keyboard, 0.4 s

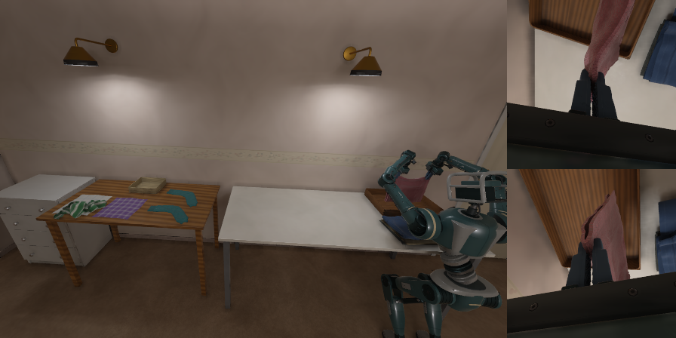R 1374 663 1456, 2 95 30, -4 30 -95, 5. L 1139 668 1469, 2 96 29, -3 29 -96, 5. Base. Camera 1790, 1 40 92, 100 -3 0

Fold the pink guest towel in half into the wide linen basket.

R> x5 L> x5
